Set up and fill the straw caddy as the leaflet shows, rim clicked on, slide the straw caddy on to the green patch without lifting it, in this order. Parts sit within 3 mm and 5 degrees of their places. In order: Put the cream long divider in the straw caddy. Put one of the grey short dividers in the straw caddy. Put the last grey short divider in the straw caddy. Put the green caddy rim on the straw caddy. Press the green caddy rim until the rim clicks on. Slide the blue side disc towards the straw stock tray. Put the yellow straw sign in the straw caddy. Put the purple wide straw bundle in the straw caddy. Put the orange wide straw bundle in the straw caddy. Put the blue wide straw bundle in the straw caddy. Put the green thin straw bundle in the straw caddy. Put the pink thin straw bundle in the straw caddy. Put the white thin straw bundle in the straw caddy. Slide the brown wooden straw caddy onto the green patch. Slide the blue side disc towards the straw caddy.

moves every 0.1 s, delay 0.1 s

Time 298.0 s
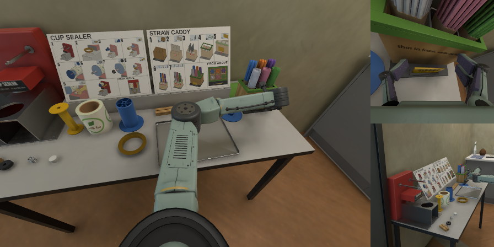C545 R602625412522563575591460507105e504589337

R492499545
R493500541
R493500536
R493500533
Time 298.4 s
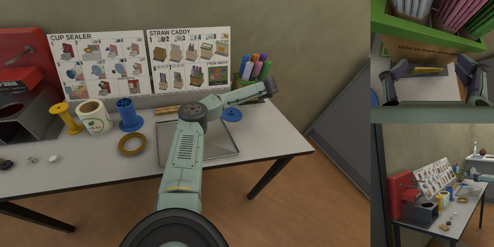C545 R600625430522563575591460507105e510589336

R494500528
R495499525
R496499522
R497499518
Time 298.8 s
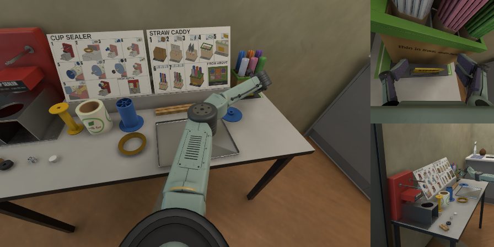C545 R597625442522563575591460507105e517588335

R498500510
hold
hold
hold
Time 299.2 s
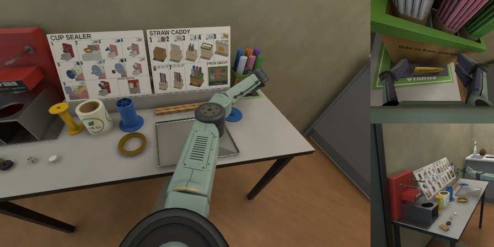C545 R597625447522563575591460507105e522588334

R497491492
R495482482499500500490e473491507
R494474473496501501460e471485507
R492474468491501503460e477481505
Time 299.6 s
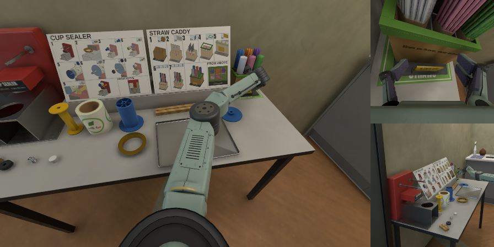C545 R595622443522563575591460507104e516587335

R482481467486501505460
R469491468483502506460
R458499470482502506460
R454504470483502506468
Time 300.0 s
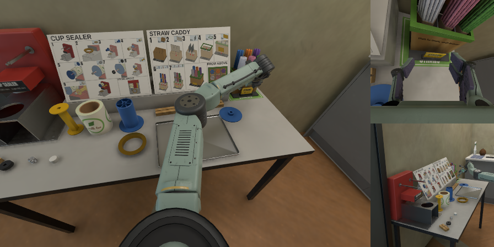C545 R588614431519575564594467511076e505581337

R451505469483502506500e463495499
R451505470484502505500e464494498
R450505471484502505500
R451505471484502505500
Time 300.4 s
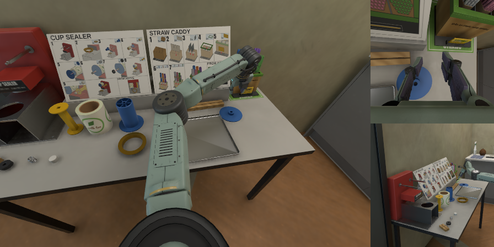C545 R568615419514588545596477515044e489578337

R450506470483501506500
R451505470484501506500
R451507470484502506500e473499493
R454510472485502505500e475500493
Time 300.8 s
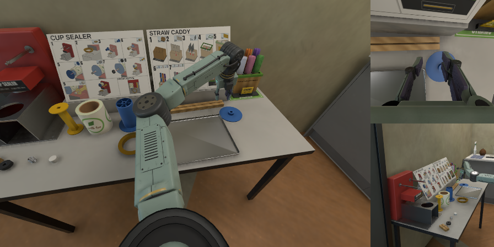C545 R548617407508596525598487517044e476579334

R459516476485502505500e481504494
R467522480487501505500
R478526486489501504500
R489523492493501503500
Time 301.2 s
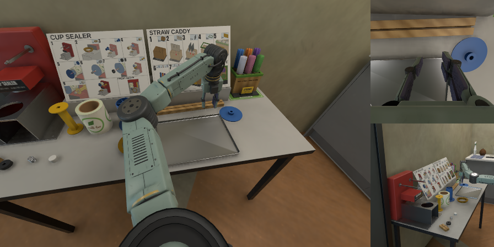C545 R531622397502600507599497516044e467580331

R497513496
R499505498
hold
hold
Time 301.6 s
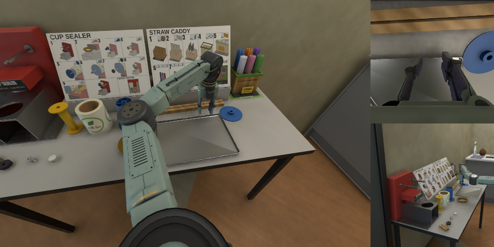C545 R528628395500600501599500516044e466583331

hold
B500496500
B500489500
B500480500
B500473499
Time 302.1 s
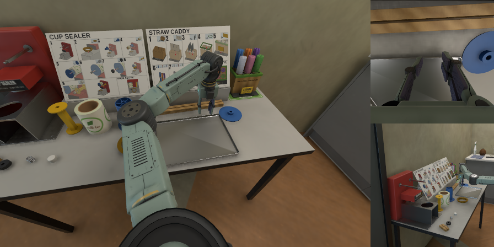C545 R528628395500600501599500516044e466583331

B500467499
B499463499
B499460500
B500461499
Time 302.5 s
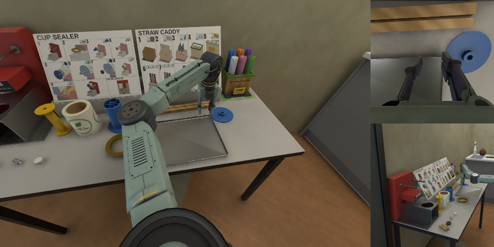C545 R528628395500600501599500516044e466583331

B500461499
B500465499
B499470500
B500477500
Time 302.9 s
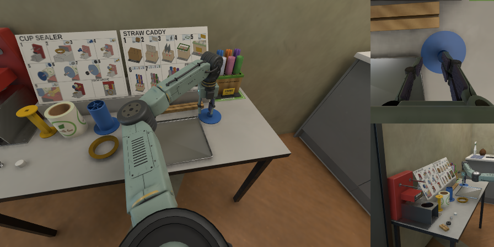C545 R528628395500600500599500516044e466583331

B500484500
B500492500
hold
hold
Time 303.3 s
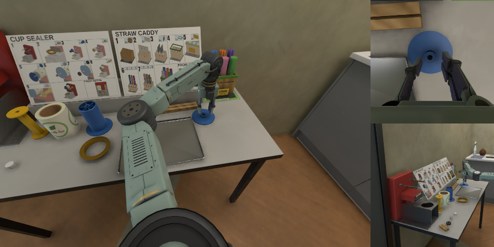C545 R528628395500600500599500516044e466583331

hold
hold
hold
R499506500
R497513500
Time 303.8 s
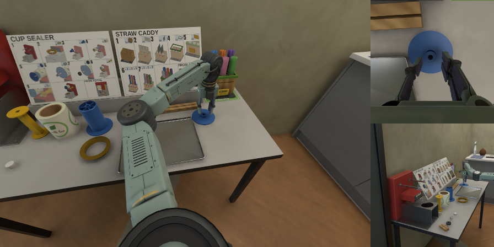C545 R528628395500600501599500516044e466583331

R497516501499499500500
R497513501
R499507500
R499503500
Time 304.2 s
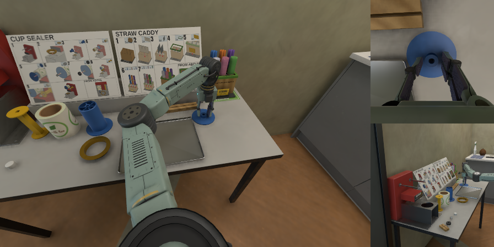C545 R527633395500600500599500517044e466586331

hold
R500500500500500500484
hold
hold
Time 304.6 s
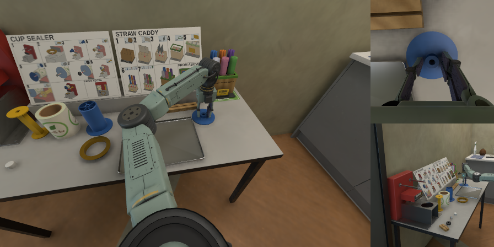C545 R527634395500600500599500517039e465587331

hold
hold
hold
R506493502500500500497
R515488506
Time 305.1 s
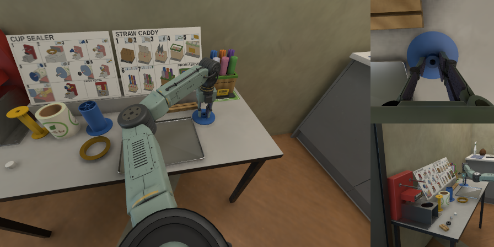C545 R527634395500600500599500517030e465587331

R531489512
R543496517e545491513
R550500519e553490512
R550500520
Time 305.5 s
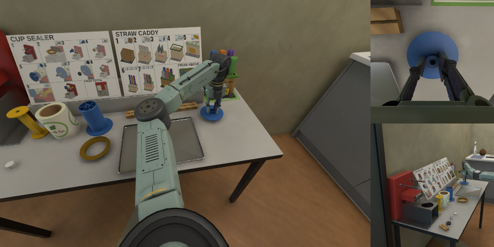C545 R540631401500600499599500517030e477584335

R547501518
R541503516
R526507510
R512510505
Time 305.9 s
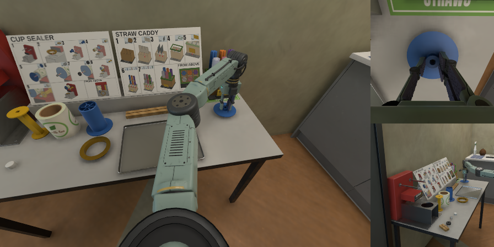C545 R558632408500600499599500517030e501581337

R502508502
hold
hold
hold
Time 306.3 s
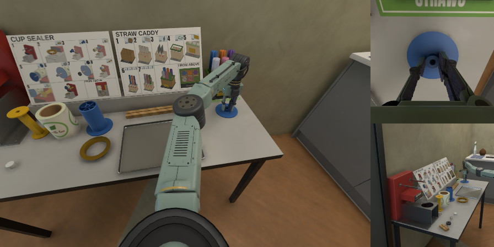C545 R560634408500600500599500517030e506582337

R499500500501500500512
hold
R500500500500500500500
hold
hold
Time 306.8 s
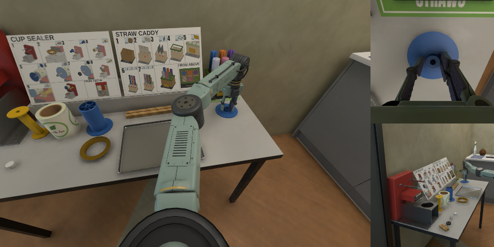C545 R560634408500600500599500517042e505582337

hold
R500487500
R499474499500500500540
R496459494500500500540
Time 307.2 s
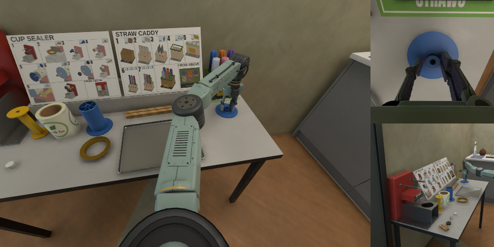C545 R560633408500600500599500517042e505582337

R491454487500500500540e481476499
R485451480500500500540
R482456476500500500540
R485468479499500500540
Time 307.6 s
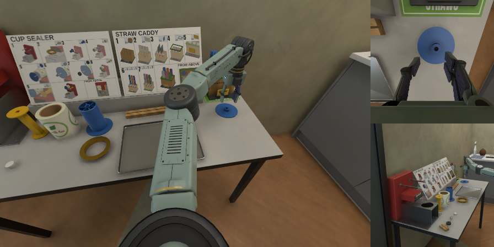C545 R556615403500600501599500517060e498573337

R488477485499500500540e482487497
R494489492499500500540e493490499
R498496497499500500533e498495499
hold
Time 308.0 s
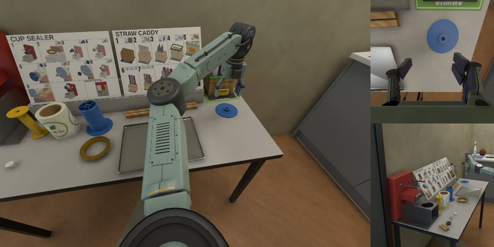C545 R552604397500600501599500516096e490568336

hold
hold
hold
hold
